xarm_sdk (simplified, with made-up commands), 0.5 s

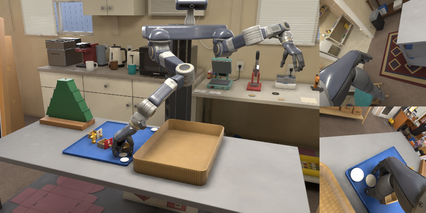R 500 -526 22, 0 0 -100, -20 -98 0, 29, tips 15 16 125, 15 77 125, 6 43 74, -10 40 66, -21 39 60. L 366 472 336, 0 0 -100, -100 0 0, 96, tips 15 12 123, 21 -106 124, 4 -106 125, -13 -107 122, -28 -104 102. Base. Camera 1631 -737 629, -90 31 -32, 32 95 0
right.set_servo_cartesian([499.8, -525.6, 22.2, 179.9, -0.1, -11.5])
right.set_gripper_position(257)
right.move_thumb(15.3, 16.3, 124.7)
right.move_index(14.9, 77.3, 125.4)
right.move_middle(6.3, 43.3, 74.0)
right.move_ring(-9.8, 40.3, 66.0)
right.move_little(-21.2, 38.7, 59.9)
left.set_servo_cartesian([365.8, 472.5, 335.6, 180.0, 0.1, -90.0])
left.set_gripper_position(850)
left.move_thumb(15.1, 12.0, 123.1)
left.move_index(21.1, -105.7, 124.2)
left.move_middle(4.0, -106.2, 125.3)
left.move_ring(-12.5, -106.9, 121.5)
left.move_little(-28.1, -104.4, 102.2)
base.move(0.0, 0.0, 0.0)

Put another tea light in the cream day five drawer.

right.set_servo_cartesian([499.8, -525.6, 22.5, 179.9, -0.1, -11.5])
right.set_gripper_position(54)
right.move_thumb(15.4, 25.4, 124.7)
right.move_index(15.7, 68.3, 124.9)
right.move_middle(6.2, 44.1, 73.8)
right.move_ring(-9.9, 39.7, 65.5)
right.move_little(-20.6, 38.8, 59.7)
left.set_servo_cartesian([365.8, 472.7, 335.5, 180.0, 0.1, -90.0])
